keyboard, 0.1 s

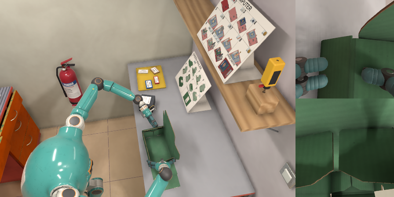R 13 1353 718, -9 71 70, -99 -1 -13, 126, tips 0 -90 136, 12 76 145, -12 82 142. L -5 1331 970, 54 56 -63, 14 -80 -59, 39, tips 0 29 130, 12 -28 131, -12 -28 130. Base. Camera 1404, -4 73 68, 100 5 0

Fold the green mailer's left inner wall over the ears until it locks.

R> index 0 2 0 L> d2 f1 s7 k1 q1 l1
